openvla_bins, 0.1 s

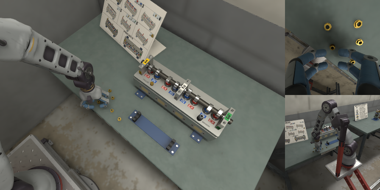R -223 46 796, 3 53 85, 99 -12 4, 26, tips 18 -21 130, 18 21 130, -18 21 130, -18 -20 130. Base. Camera 1639, -1 -42 -91

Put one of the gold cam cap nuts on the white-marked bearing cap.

128 128 128 128 128 128 52 128 128 128 128 128 128 128 128 128 128 128 128 128 128 128
